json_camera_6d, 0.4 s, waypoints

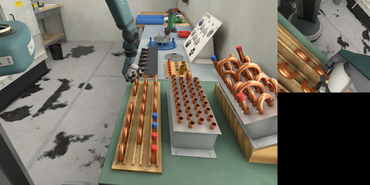R -5 -64 939, 61 70 37, -79 47 39, 1, tips 18 34 105, 19 58 107, 6 43 71. Base. Camera 468, -1 -85 -53
{"arm": {"position": [-0.005, -0.064, 0.939], "rotation": [-0.098, 0.532, -0.841, -0.789, 0.473, 0.391], "gripper": 0.001, "thumb": [0.018, 0.034, 0.105], "index": [0.019, 0.058, 0.107], "middle": [0.006, 0.043, 0.071]}, "base": [0.000, 0.000, 0.000]}

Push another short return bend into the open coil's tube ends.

{"arm": {"position": [-0.006, -0.066, 0.937], "rotation": [-0.097, 0.534, -0.840, -0.790, 0.472, 0.391], "gripper": 0.000, "thumb": [0.020, 0.052, 0.095], "index": [0.022, 0.039, 0.096], "middle": [0.006, 0.043, 0.066]}, "base": [0.001, 0.000, 0.000]}
